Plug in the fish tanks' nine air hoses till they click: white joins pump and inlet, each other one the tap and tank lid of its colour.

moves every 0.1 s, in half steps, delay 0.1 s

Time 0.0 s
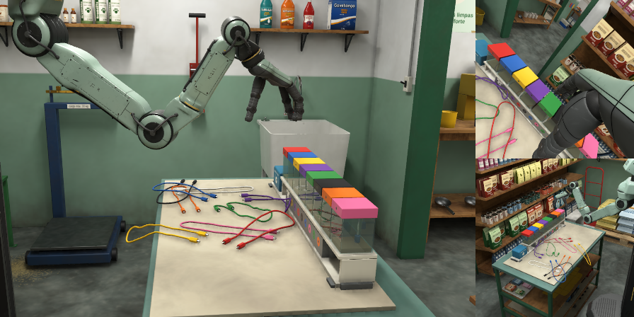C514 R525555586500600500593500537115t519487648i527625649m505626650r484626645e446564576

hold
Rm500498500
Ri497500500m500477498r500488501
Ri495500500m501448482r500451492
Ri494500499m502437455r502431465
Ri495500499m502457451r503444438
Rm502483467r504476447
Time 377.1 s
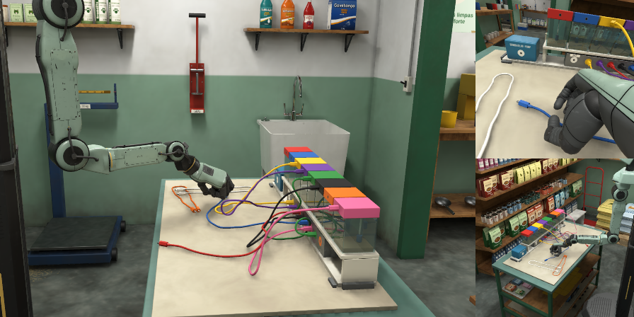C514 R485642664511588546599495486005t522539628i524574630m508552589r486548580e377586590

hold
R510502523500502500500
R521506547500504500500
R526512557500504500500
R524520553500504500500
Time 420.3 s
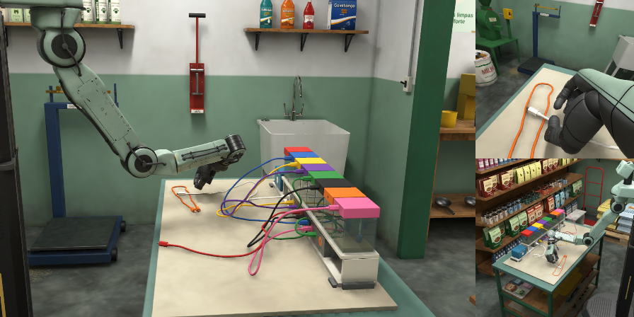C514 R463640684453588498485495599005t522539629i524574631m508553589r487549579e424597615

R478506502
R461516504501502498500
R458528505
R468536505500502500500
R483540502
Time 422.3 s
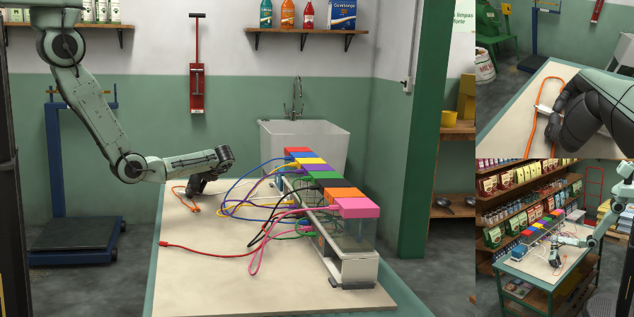C514 R455650684453588498487496599000t524544627i526563626m508553581r487549573e416601612

Rt503528483i504481488m500500497r500501497
Ri504480487m500501497r500501497
Rt504529482i505479486
Rr500501498
hold
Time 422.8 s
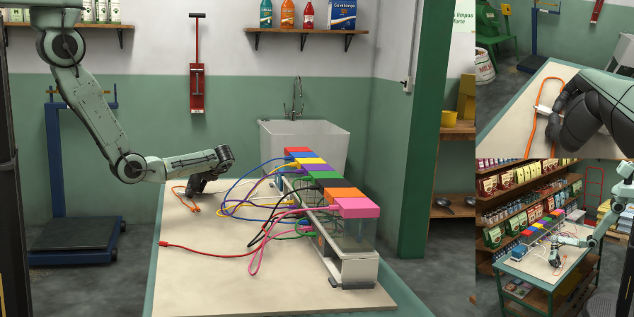C514 R455650684453588498487495599000t523544628i525563628m508554576r487551568e416601612

Rt504530481i505479485r500501499
hold
hold
hold
R499498504
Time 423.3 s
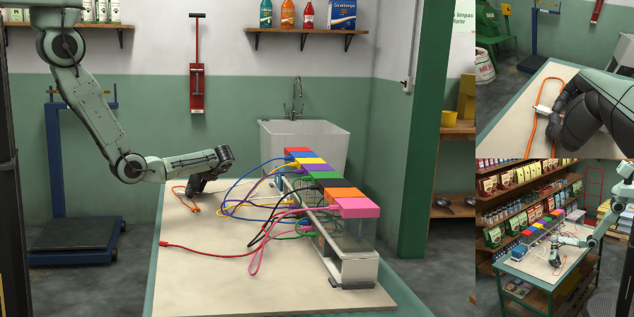C514 R455650684453588498487495599000t523545629i525563629m508554576r487552567e416601612

R499488504
R500472503t504530480i505477483
R502456501t504528481i505477484m500500499
R501452498t504525484i505480486m500501498r500501499
R500460500t503522487i504483489m500501497r499501498
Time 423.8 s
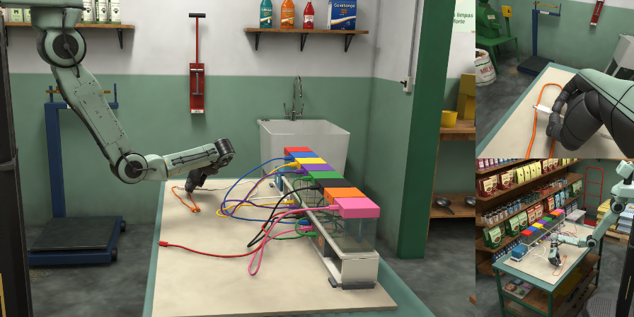C514 R455643685453589498487495599000t522546630i525564630m508554576r487552567e416601612

R500478500t502518490i503486492
Rt502516491i503487493m500500499
Ri503487492m500500501r500500501
Rt502517490m500500502
R500498500
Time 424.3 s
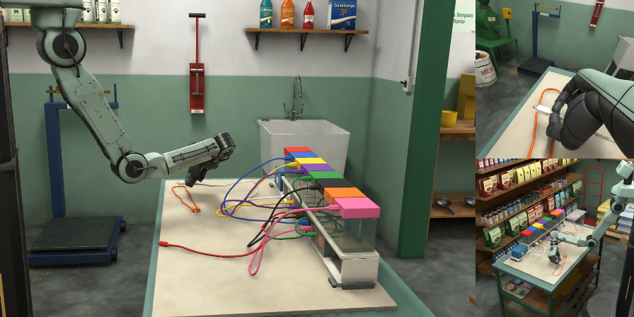C514 R455639685453588498487495599000t522546630i525564631m508555574r486552566e416601613

R503488502500504500500
R508474506500512500500
R516462512498536499500
R522456520496558499500r500499501
R521464519492570501500t502518489i503486491
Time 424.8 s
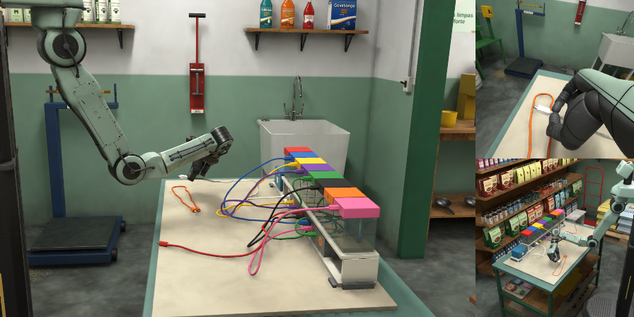C514 R457632687454589506507496600000t522546630i525564631m508555575r486552567e415602611

R519478518489576501500t503522486i504482488m500499501
R519486518486576502500t504525483i505480485
R517488517486572504500t504527481i505477483
R517492517488568506500t505530479i506475481
R517494517487568507500t505531478i506474480
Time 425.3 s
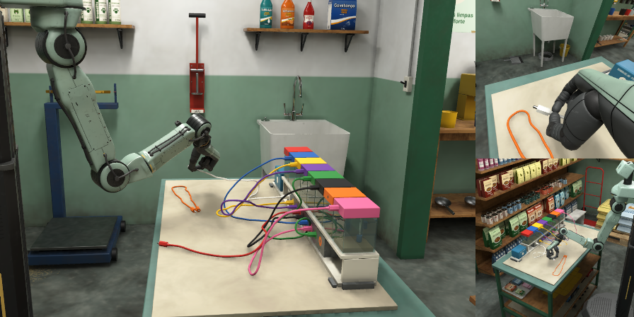C514 R463626693463589525569508572000t522546630i525564631m508554576r486552567e403607607

R519494518488568508500
R525494520491568511500
R528496520492570514500t505531477i506473479
R532496521492570517500
R534498522495572519500
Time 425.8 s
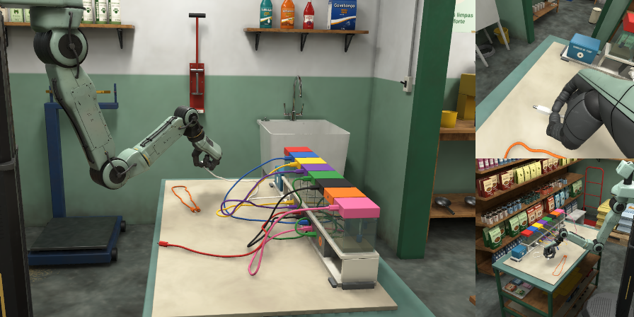C514 R470625699474588538596523513000t522547631i525564631m508554576r486552567e401606612

R535500520498574522500
R537504517500574523500
R540506517505574522500
R542506515510574523500
R546510513514574521500
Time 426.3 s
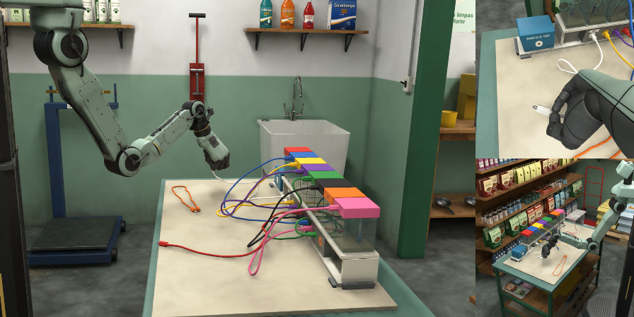C514 R481625705488583554575543450000t522547631i525564631m508554576r486552567e409600625

R553514514518574519500
R567524513522572517500
R587536513527572514500
R599544510528566510500
R603544503523550506500
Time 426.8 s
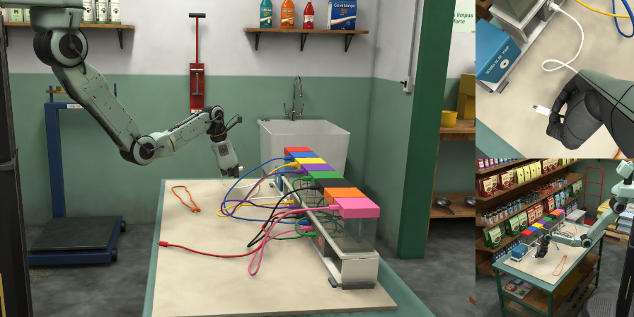C514 R502632709518570569520566428000t522547631i525564631m508554576r486552567e420592633

R601540496519536502500t506531477
R591530488510520500500
R579518484
R557508487
R533504491
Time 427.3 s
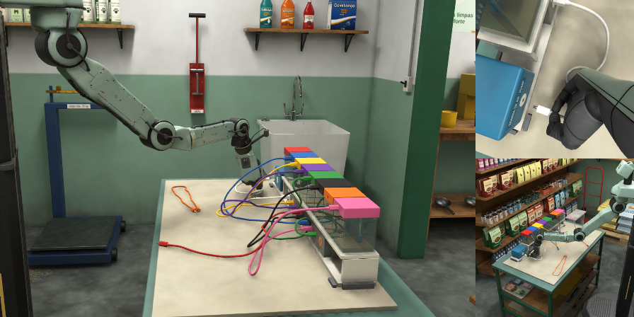C514 R527640708532563571502574433000t522547631i525564631m508554576r486552567e435580636

R514502496
Rt505529479i506475481m500500499
R500498500t504526482i505478484m500501498r500501498
Rt503522486i504481488m500501497
Rt503518489i503485491r500501498
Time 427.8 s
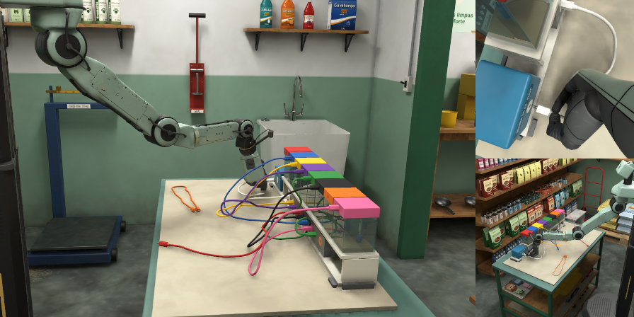C514 R530640707533563571503574433000t522547631i525564631m508554574r486552566e438576636

R502500501t503517489i503486491m500500501r501500500
R506500502r500500501
R510500503
R514500501
R513498500
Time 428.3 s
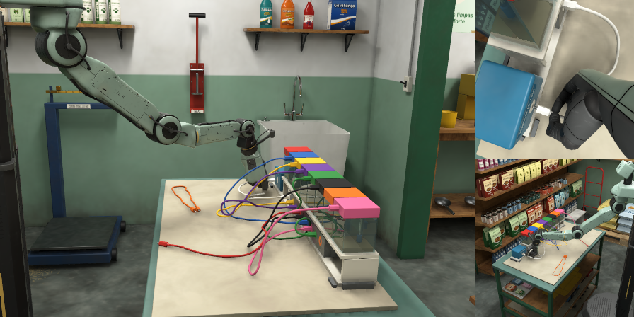C514 R532640707533563571503574433000t522546631i525564631m508555575r486552566e440575637

Rt503519488i503484490
Rt504521486i504482488m500500501r500499501
Rt504524484i504479486
Rt505527481i505477483
R506498499t505530478i506474480
R507496498t506531476i507473478
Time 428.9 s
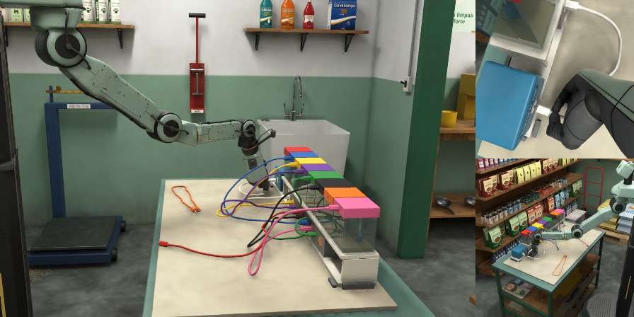C514 R532640707532563570503574433000t522547631i525564631m508555576r486551567e441573637

R507492495
R507490495
R514488496
R534482496501500498500
R551474500
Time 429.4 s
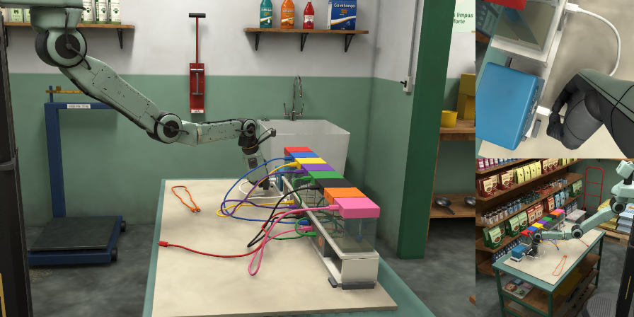C514 R533640707532563570503574432000t522547631i525564631m508555576r486551567e441573637

R546478501
R533482501
R517490498
R502494497
R501496496
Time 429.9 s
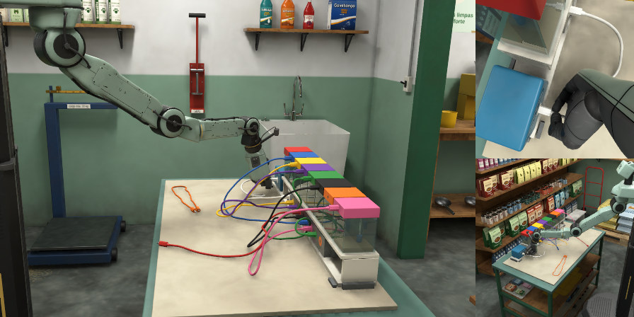C514 R535639707532563570502574433000t520548631i525566632m508555576r486551567e443570638

R502494497
R504492498
hold
R504494498t508529478i507472478m500499500
R503498500t506521484i505480485m500499504r501499503
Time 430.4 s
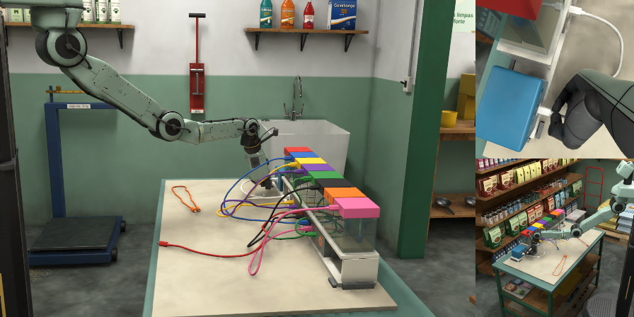C514 R535639707532563571503574433000t520548631i525565632m508555576r486551567e442572637

R503500500t503504495i501496495m500498509r501497508
R501498498t502493498i499507499r500499508
R501498496t503491499i499509499r500499507
R496498492t502491500i499508500m500500503r500499505
R488494490t501496500i500503500m500500503
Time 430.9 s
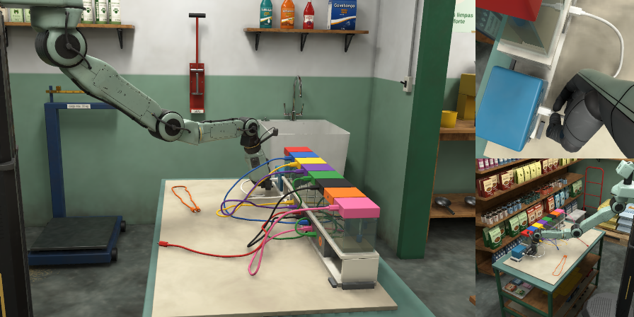C514 R535639706533563571503574433000t522542629i524571630m508552584r486549576e442572637

R469488488t499500500
R453486482t499501500m500500503
R445486479i500499500
R449488480
R472494490
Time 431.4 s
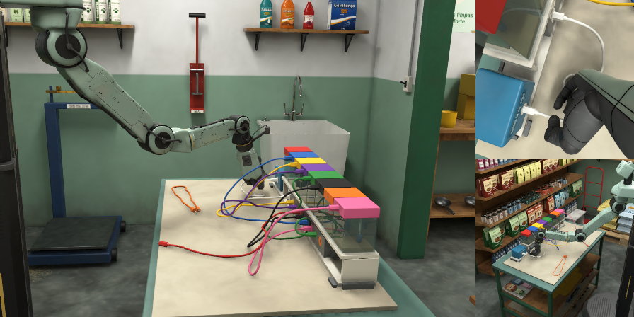C514 R525636702533563571503574433005t522539629i524574630m508552589r487548579e433584632

hold
hold
R500500500
hold
R498498499
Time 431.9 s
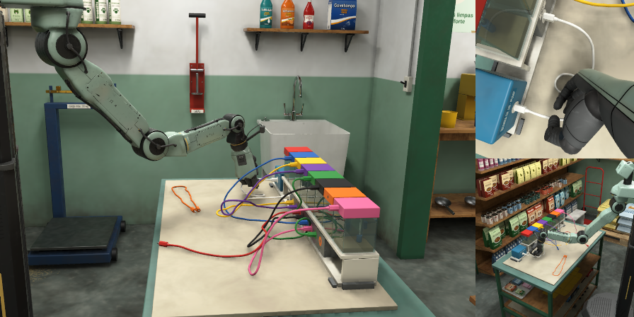C514 R522635701533563571503574433005t522539629i524573630m508552589r487548579e430587630

R500490500e500490500
R500476500e500476500
R500462500e500464500
R500452500e502458501
R500448500e502458501
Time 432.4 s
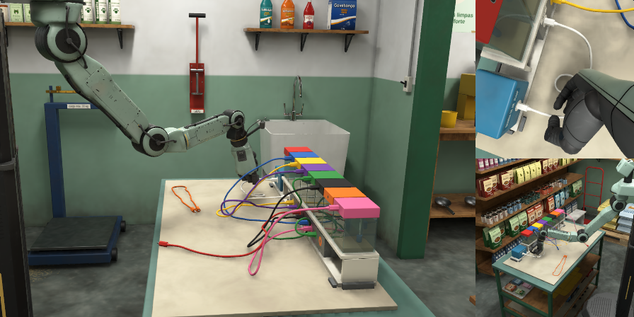C514 R522630701533563571503574433005t522539629i524573630m508552589r487548579e430582630

R500456500e500460500
R500464500e500460500
R500464500e500460500
R500460500e500460500
R500458500e500460500
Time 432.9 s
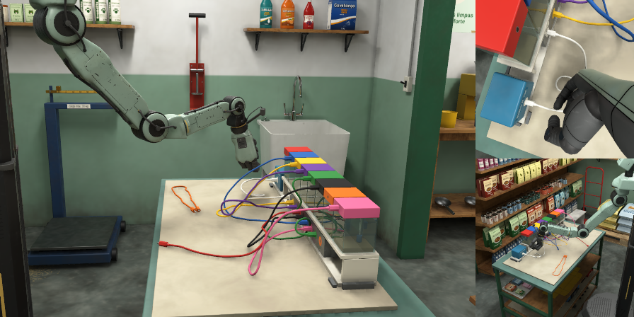C514 R522617701533563571503574433005t522539629i524573630m508552589r487548579e430571630

R500460500e500460500
R500470500e498460499
R500486500e498474499
hold
hold
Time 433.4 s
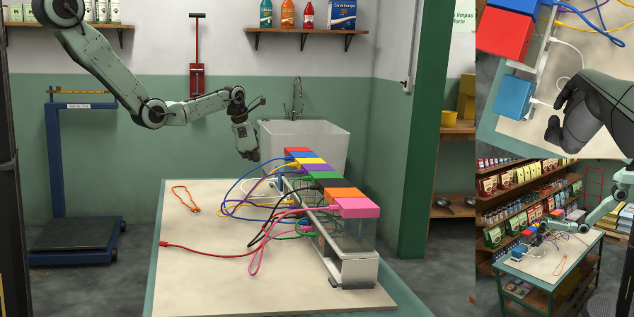C514 R522609701533563571503574433005t522539629i524573630m508552589r487548579e430560630

hold
hold
R494494488499492502500
R490492471498480506500
R483488448498462509500
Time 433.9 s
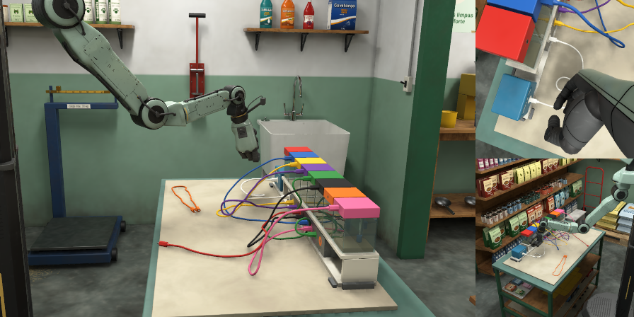C514 R521609700531563571504574433005t522539629i524573630m508552589r487548579e430561629

R475482426500448510500
R469480414502442507500
R466482411506438505500
R464484410510436503500
R464484404514436498500
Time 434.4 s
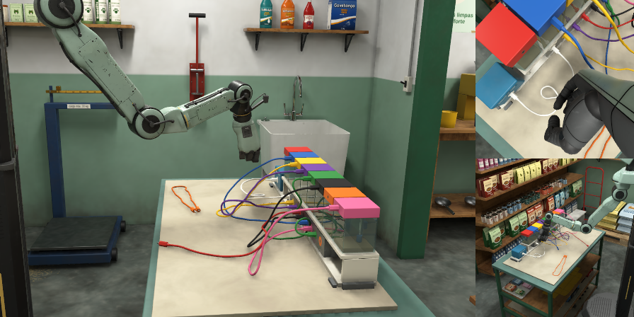C514 R512604680491563577530575441005t522539629i524573630m508552589r487548579e430567616

R463488399516438493500
R466492396520440488500
R467496391522440485500
R468504390523446480500
R468510393523450478500
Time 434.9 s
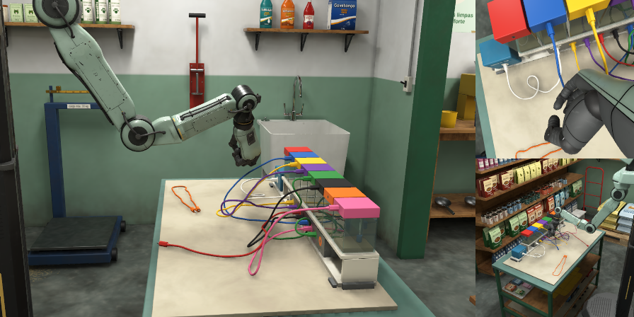C514 R501601652452554569561577481005t522539629i524573630m508552589r487548579e426572599

R467516391524454476500
R469522388525460472500
R468530387525466469500
R463538386522470469500
R460544386519474469500
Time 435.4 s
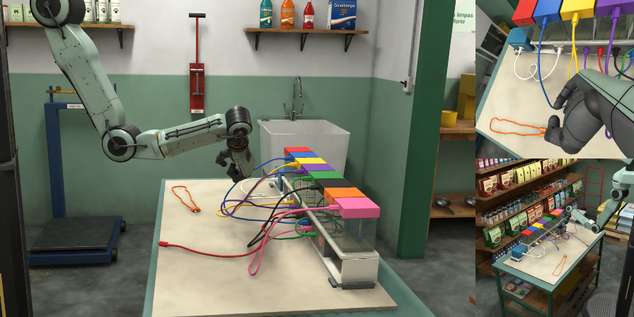C514 R492606621440554560578557526005t522539629i524573630m508552589r487548579e417577585

R459548391516476467500
R457550394512478466500
R454552394506480464500
R453552396502478463500
R450552399497476462500
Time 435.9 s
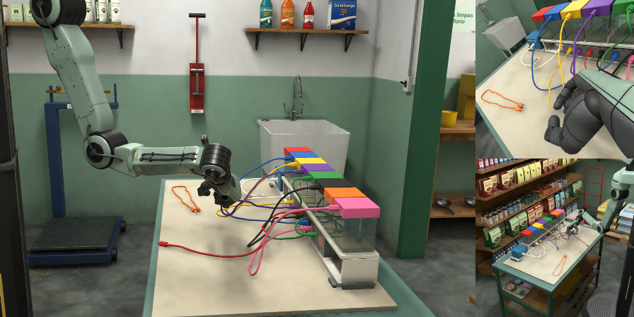C514 R480620589447564556583525550005t522539629i524573630m508552589r487548579e408579575

R448552399493476461500
R445552402490474461500
R448548412486474466500
R455542428487478472500
R469536452491484483500
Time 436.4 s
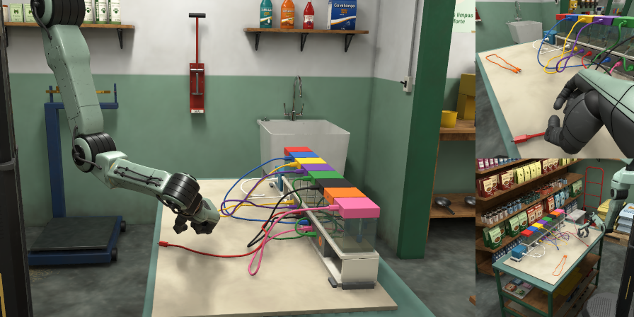C514 R466635561464583542574498567005t522539629i524573630m508552589r487548579e402580569

R483530476493490492500
R495518491495494496500
R501506498
hold
hold
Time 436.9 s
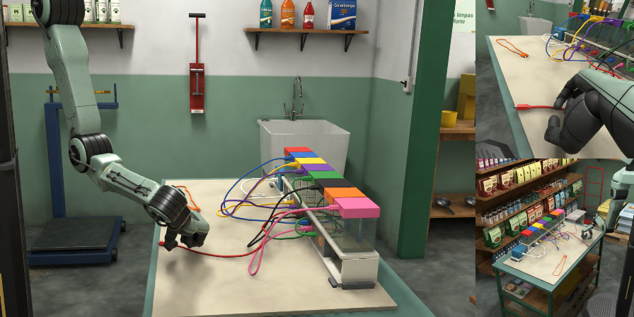C514 R462642554469588536568494573005t522539629i524573630m508552589r487548579e401580567

R498500503
R485502522500502500500
R473504540500506500500
R468512549500508500500
R468518549502506501500
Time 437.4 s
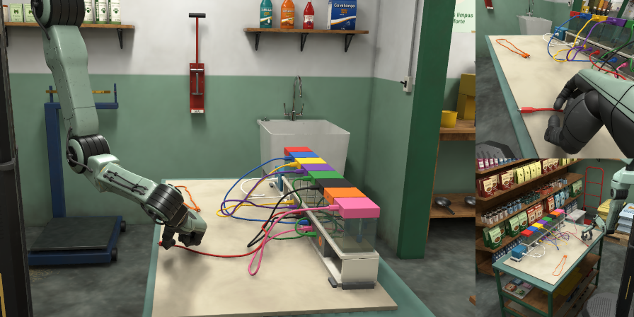C514 R459642559470588536570495572005t522539629i524573630m508552589r487548579e397582571

R476524537502504501500
R485528522
R494530511500502500500
R499526504
R499516502
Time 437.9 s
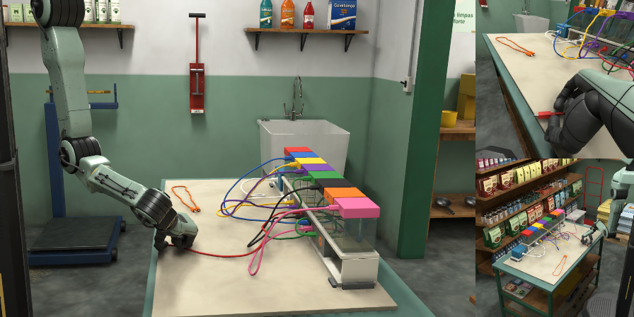C514 R454649567471588537572495569005t522539629i524573630m508552589r487548579e390584578

hold
hold
Rt499499502i500499500
R499506502t499502502i500496501
hold
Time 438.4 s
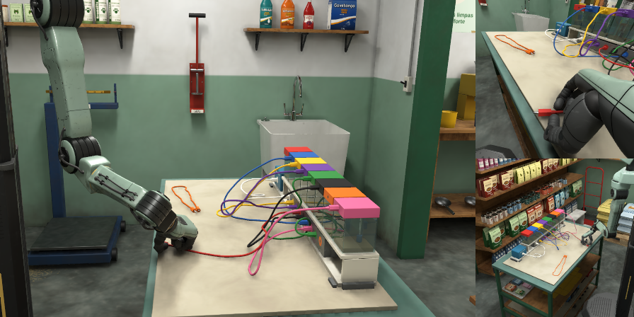C514 R454650567471588537572495569004t523540627i524573630m508552589r487548580e390584578

R500506503t499503501i501495500
Rt499503501i501494499
Rt499498501
Ri501494500
Rt500510496i502490494m500500499r500500499
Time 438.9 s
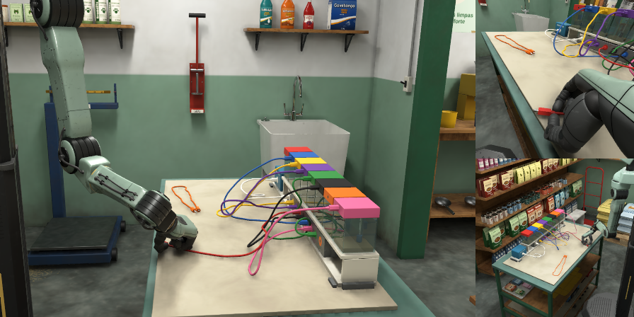C514 R454650567471588537572495569000t523541628i525567631m508552589r487548579e390584578

Rt502521490i504481487m500500496r500500497
Rt503530483i505477481r500500496
Rt503528484m500500496r500500496
Rm500500496r500500497
Rt503528483i506476481m500500496r500500497
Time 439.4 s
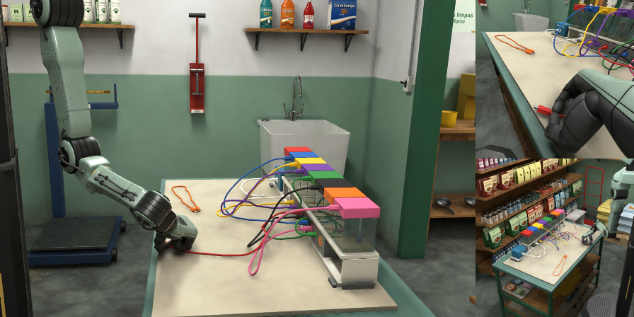C514 R454650567471588537572495569000t523543627i525563630m508552585r487548575e390584578

Rm500500496r500501497
R500498503m500500496r500501497
R502488504t503529483i506475481m500500496r500501497
R513470503t504527483i506475481r500501497
R522456502t503524486i505477484m500501497r500501497
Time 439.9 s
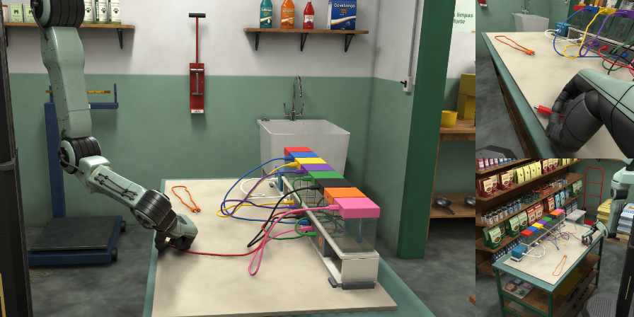C514 R454649567471588537572495569000t523544629i525563631m508552578r487549570e389584578

R524454502t502520489i504480487m500501497r500501497
R522462502t501516491i503484489
R513476503t501515492i503485490m500501499r500502499
R504492501
Rm500501501
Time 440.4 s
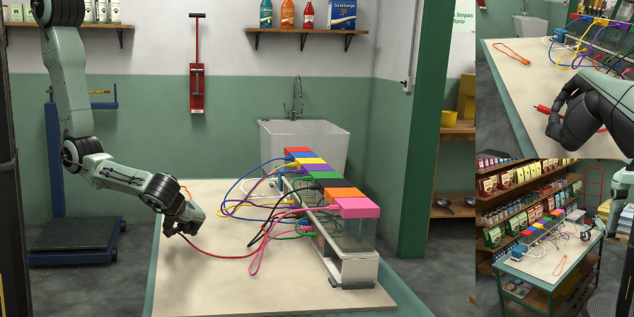C514 R459639568471588537572495569000t523545629i526564632m509554574r487551566e391584578

Rr500500501
R500498500
R504488501500504500500
R512474504500508500500
R522446510500522500500
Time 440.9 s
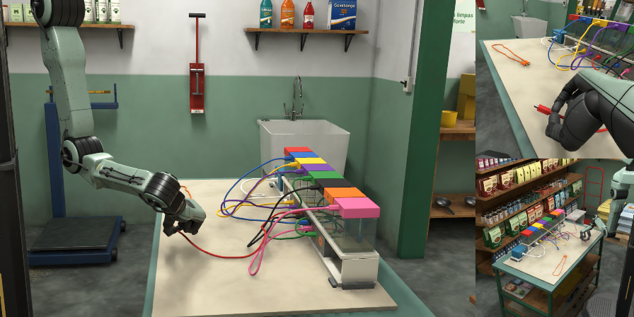C514 R460637568471588538573495568000t523545629i525564632m508555575r487552567e391584578

R533422516500538500500
R540416527500552500500t501516491i503484489
R542422537499562502500t502519489i504481487
R542432541499564502500t503522487i505479484
R537442540499562502500t503524485i505477482
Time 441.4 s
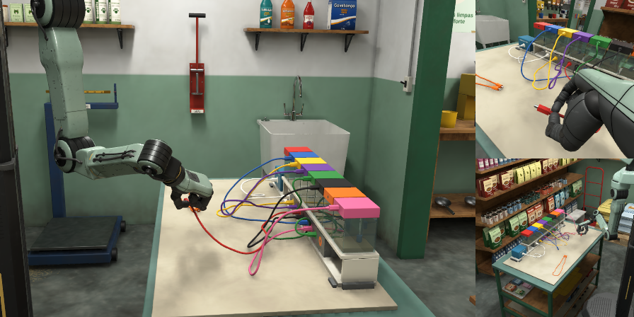C514 R470618574487589545594496535000t523545629i525563632m508555575r487552567e383585585

R534450540499560502500t504528481i507474478
R532456541499554502500t504529480i507473477
R530462542499550502500
R529464544499546502500
R528468545499540502500
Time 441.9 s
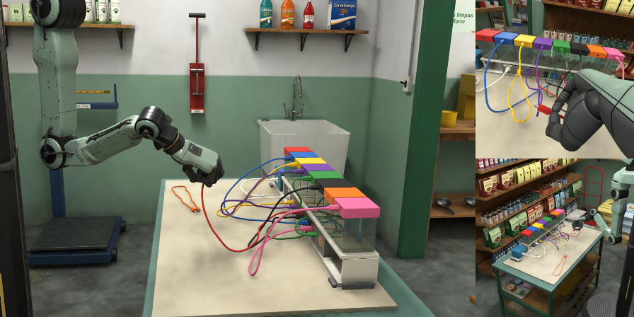C514 R480605585509589544598499481000t523545629i525564632m509555575r487552567e370585593

R529470547500538503500
R528472548502536501500
R527476550502534501500
R527478550502534501500
R527478552500534503500
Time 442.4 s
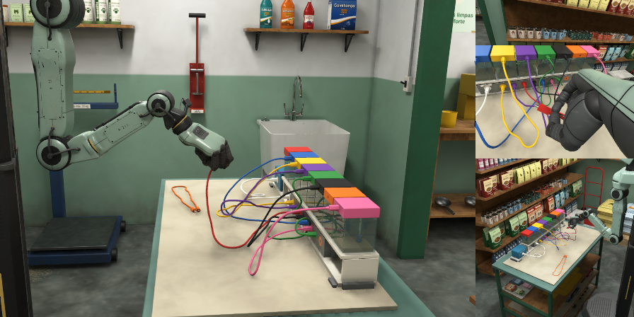C514 R488597598522590538585501448000t523545629i525564632m509555575r487552567e371585590

R528480558500536503500
R528482561500536503500
R528484564500536503500
R534488576502538504500
R542490592502542504500
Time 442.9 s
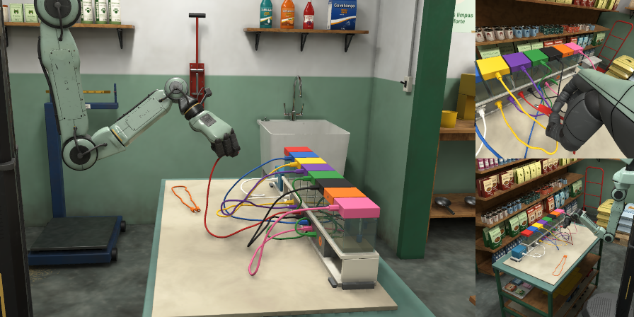C514 R496591614532590529562503422000t523545629i525564632m509555575r487552567e387585593

R544492602502540504500
R544500605503536502500
R546506603502532501500
R543510591502526501500
R540512581503520502500
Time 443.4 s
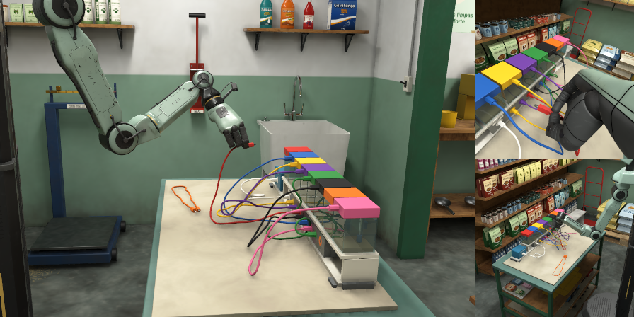C514 R509591641539591517529505405000t523545629i525564632m509555575r487552567e411576614

R541518574503518502500
R544522566502512501500
R545524559502508501500
R544526553503506500500
R546528545
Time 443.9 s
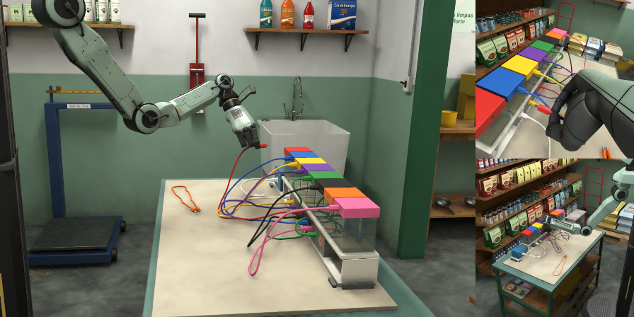C514 R520596661540591511514506401000t523545629i525564632m509555575r487552567e426563631

R548530536502500501500
R547528528
R537522517
R525516510
R512508504
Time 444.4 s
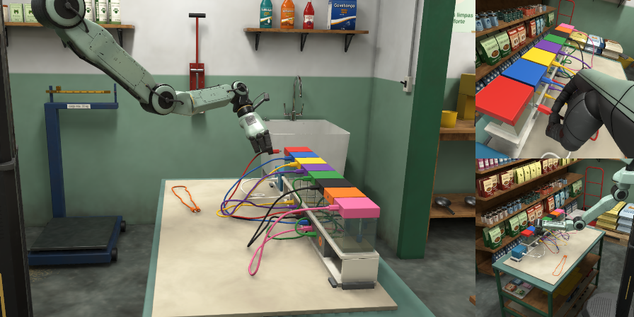C514 R533603671540591511512506401000t523545629i525564632m509555575r487552567e436550640

hold
Rt504527482i507474479
Rt503523485i505477482m500500499r500501499
R503500500t502519488i504480486m500501497r499501498
R509500502t502515491i504484489m500500498
